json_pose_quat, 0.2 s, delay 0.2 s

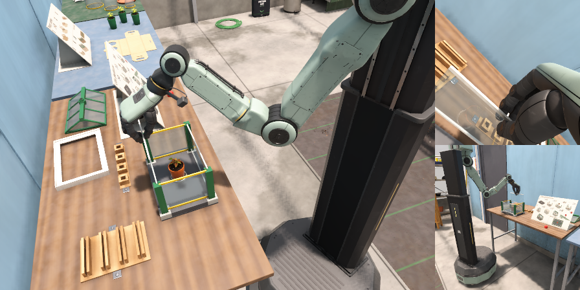R 511 -397 252, -1 -18 -98, 96 -29 4, 0, tips 19 47 148, 31 65 149, 8 65 150, -13 52 67. Base. Camera 743 343 857, -42 -61 -67, -79 61 -6
{"arm": {"position": [0.511, -0.397, 0.252], "rotation": [0.068, 0.800, 0.593, -0.058], "gripper": 0.000, "thumb": [0.019, 0.047, 0.148], "index": [0.031, 0.065, 0.149], "middle": [0.008, 0.065, 0.150], "ring": [-0.013, 0.052, 0.067]}, "base": [0.000, 0.000, 0.000]}

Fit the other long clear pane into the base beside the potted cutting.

{"arm": {"position": [0.510, -0.397, 0.205], "rotation": [0.069, 0.800, 0.593, -0.064], "thumb": [0.021, 0.066, 0.141], "index": [0.029, 0.057, 0.146], "middle": [0.007, 0.055, 0.145]}}
